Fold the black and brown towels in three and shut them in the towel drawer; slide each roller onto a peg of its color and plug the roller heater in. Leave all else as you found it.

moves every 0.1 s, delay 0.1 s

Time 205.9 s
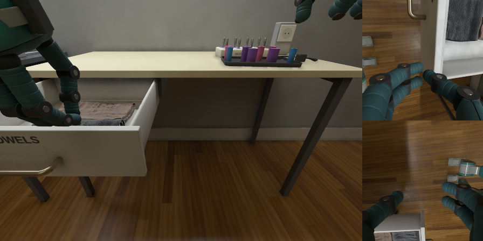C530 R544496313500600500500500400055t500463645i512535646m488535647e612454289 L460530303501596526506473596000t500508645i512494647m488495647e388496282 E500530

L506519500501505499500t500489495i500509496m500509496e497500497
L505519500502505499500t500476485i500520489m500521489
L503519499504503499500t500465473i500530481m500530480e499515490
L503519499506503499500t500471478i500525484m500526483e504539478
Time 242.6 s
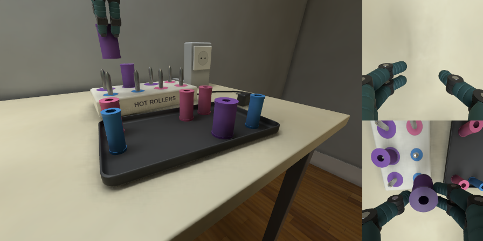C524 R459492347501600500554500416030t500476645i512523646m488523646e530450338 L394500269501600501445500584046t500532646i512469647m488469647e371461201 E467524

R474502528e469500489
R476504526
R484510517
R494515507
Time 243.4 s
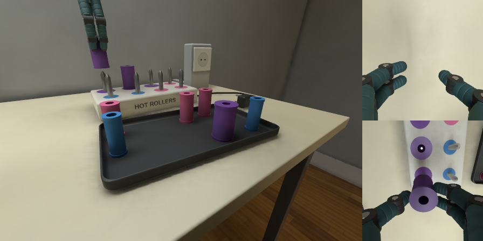C524 R448498359500600501554500416030t500476645i512523646m488523646e517453333 L394501269501600500445500584046t500532646i512469647m488469647e371462200 E467524

hold
R500501500
R499502500499499500500
R499504500
R500505500
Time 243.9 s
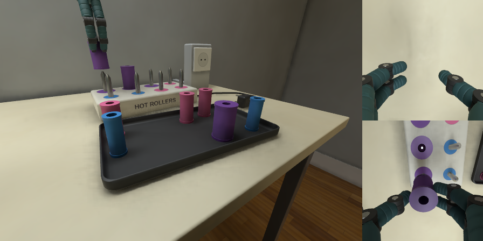C524 R448499359500600500554500416030t500476645i512523646m488523646e517454333 L394501269501600500445500584046t500532646i512469647m488469647e371462200 E467524

R500505499500500501500
R500505500
R500506500
R500506500
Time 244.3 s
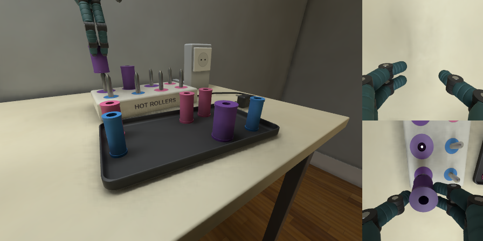C524 R448501359499600500554500416030t500476645i512523646m488523646e518455334 L394501269501600501445500584046t500532646i512469647m488469647e371462200 E467524

R500506500
R500505500
R500505500
R500505500
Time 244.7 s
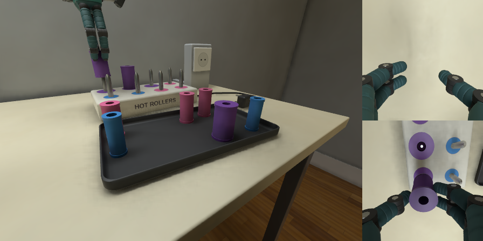C524 R448503359500600500554500416030t500476645i512523646m488523646e518457334 L394501269501600500445500584046t500532646i512469647m488469647e371462200 E467524

R500506500
R500506500
R500506500
R500505500
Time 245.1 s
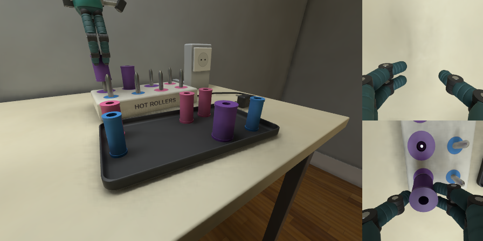C524 R448506359500600500554500416030t500476645i512523646m488523646e518458335 L394501269501600500445500584046t500532646i512469647m488469647e371462200 E467524

R500505500
R500505500
R500506500
R500506500
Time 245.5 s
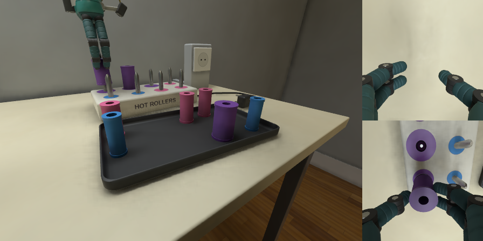C524 R448508359500600500554500416030t500476645i512523646m488523646e519459335 L394501269501600500445500584046t500532646i512469647m488469647e371462200 E467524

R500506500
R500505500
R500505500
R499506500
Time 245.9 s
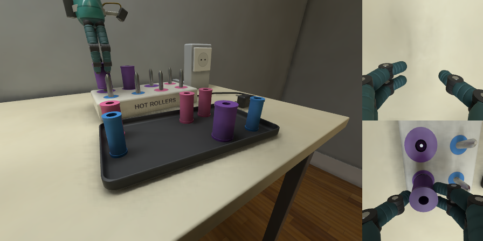C524 R448511359500600500554500416030t500476645i512523646m488523646e519461335 L394501269501600500445500584046t500532646i512469647m488469647e371462200 E467524

R499506500
R500505500
R500504500
R500503500
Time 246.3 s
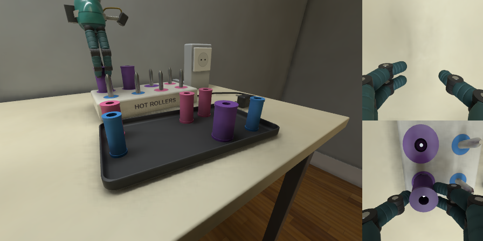C524 R448513359499600500554500416029t500476645i512523646m488523646e519462335 L394501269501600501445500584046t500532646i512469647m488469647e371462200 E467524

hold
R500500500
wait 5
Rt500505499i500496500m500496500
R499500500t500501500i500499500m500499500
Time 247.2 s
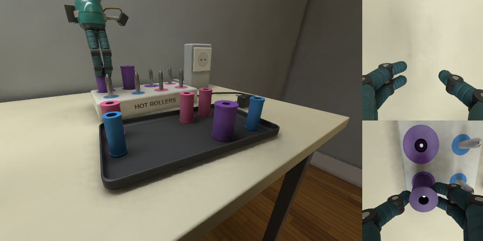C524 R448513359499600500554500416029t500476645i512523646m488523646e519462335 L394501269501600500445500584046t500532646i512469647m488469647e371462200 E467524

Rt500499500i500501500m500501500
Rt500498500i500502500m500502500
Rt500496500i500503500m500503500
Rt500495500i500505500m500505500
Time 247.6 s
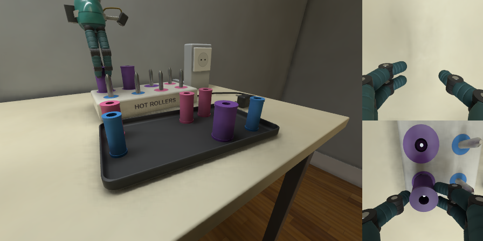C524 R448513359500600500554500416033t500474645i512525647m488525647e519462335 L394501269501600500445500584046t500532646i512469647m488469647e371462200 E467524

Ri500505500
Rt500497500
hold
hold
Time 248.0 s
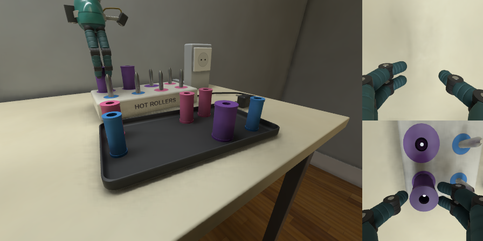C524 R448513359499600500554500416043t500470645i512530647m488529647e519462335 L394501269501600500445500584046t500532646i512469647m488469647e371462200 E467524

R500498500
R500490500
R502480499
R508472496
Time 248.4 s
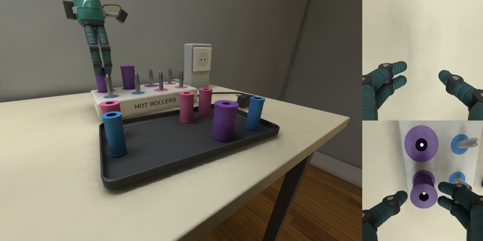C524 R448508358499600500554500416044t500469645i512530647m488530647e519460335 L394501269501600500445500584046t500532646i512469647m488469647e371462200 E467524

R515472491t500499500m500501500
R525483484
R533495479
R536501478499500499500e539500510
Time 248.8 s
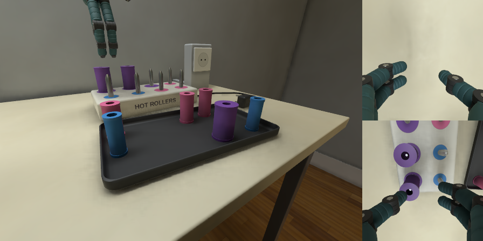C524 R458501352499600500554501416045t500469645i512530647m488530647e531457339 L394501269501600501445500584046t500532646i512469647m488469647e371462200 E467524

R536502477e538499507
R536501477e537500505
R536501478e537499503
R536503478e536499501
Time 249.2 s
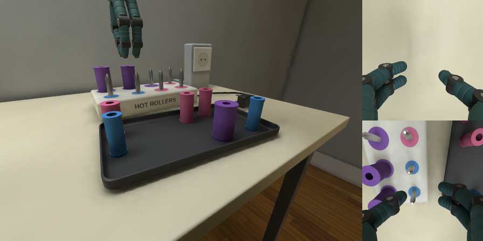C524 R474501342500600500554500416045t500468645i512530647m488530647e548456341 L394500269501600500445500584046t500532646i512469647m488469647e371462200 E467524

R535500478t500499500i500501500m500501500e535498499
R535500477e535497497
R535501478e533495495
R535501478
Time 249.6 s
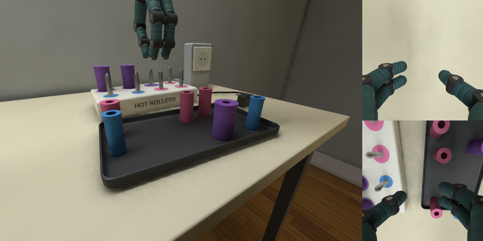C524 R490502332500600500554500416046t500468645i512531647m488531647e563455340 L394501269501600501445500584046t500532646i512469647m488469647e371462200 E467524

R535502478i500501500
R536501478
R535500478
R535501478
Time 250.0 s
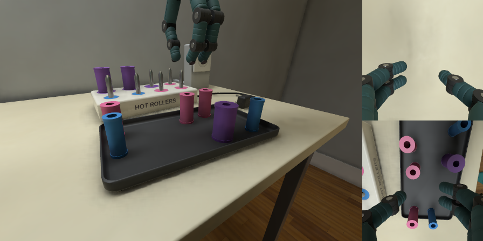C524 R505503323500600500554500416047t500468645i512532647m488531647e579453335 L394501269501600501445500584046t500532646i512469647m488469647e371462200 E467524

R533505479t500499500m500501500
R527516483
R518525489
R509526495
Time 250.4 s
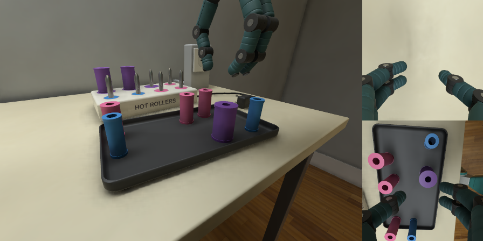C524 R517509315500600500554500416048t500467645i512532647m488532647e590452330 L394501269501600501445500584046t500532646i512469647m488469647e371462200 E467524

R502520498
R500510500
hold
R500500500
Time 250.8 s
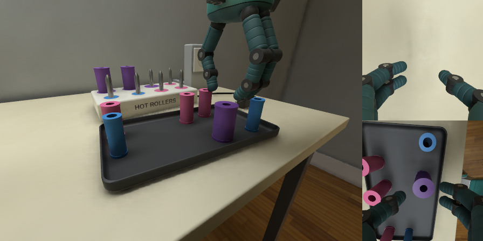C524 R518514315500600499554500416048t500467645i512532647m488532647e591454330 L394501269501600500445500584046t500532646i512469647m488469647e371462200 E467524

hold
hold
R500503500
R500507500
R500511500
